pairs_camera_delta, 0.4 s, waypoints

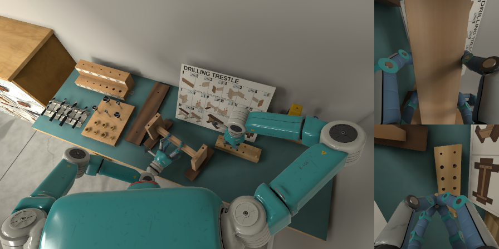R 193 78 931, 7 44 90, 96 -28 6, 1, tips 0 -7 122, 7 0 122, 0 8 123, -8 0 123. L -51 83 1006, 59 -74 34, -60 -68 -42, 78, tips 0 48 123, 44 0 123, 0 -43 122, -49 0 122. Base. Camera 1025, -7 -44 -90

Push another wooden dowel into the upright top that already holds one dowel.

R: position x=-84 y=-6 z=-57 rotation rx=+0.4 ry=+2.7 rz=+5.2 grip=-1 thumb thumb_x=+0 thumb_y=+20 thumb_z=-15 index index_x=-27 index_y=+0 index_z=-22 middle middle_x=+0 middle_y=-30 middle_z=-24 ring ring_x=+30 ring_y=+0 ring_z=-24 | L: position x=+0 y=+0 z=-1 rotation rx=+0.2 ry=+0.0 rz=-0.1 grip=-15 thumb thumb_x=+0 thumb_y=-44 thumb_z=-15 index index_x=-60 index_y=-5 index_z=-36 middle middle_x=+8 middle_y=+57 middle_z=-39 ring ring_x=+54 ring_y=-3 ring_z=-26 | base forward=+0 left=+0 turn_left=+0.0
